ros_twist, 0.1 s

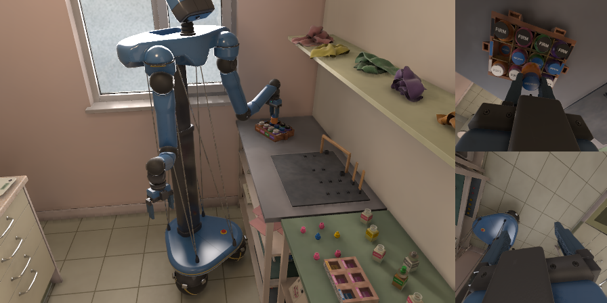R 336 -470 992, 5 -5 -100, 0 -100 5, 94. L 94 660 1012, 1 6 -100, 99 -11 0, 35. Base. Camera 1359 -1067 1947, -61 61 -50, 71 70 -2

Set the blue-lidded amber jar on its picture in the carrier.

right_twist: {linear: {x: 0.000, y: 0.000, z: 0.000}, angular: {x: 0.00, y: 0.00, z: 0.00}}
right_gripper: {position: 0.094}
left_twist: {linear: {x: -0.184, y: 0.071, z: -0.010}, angular: {x: -0.17, y: 0.06, z: -0.33}}
left_gripper: {position: 0.000}
cmd_vel: {linear: {x: 0.000, y: 0.000}, angular: {z: 0.00}}
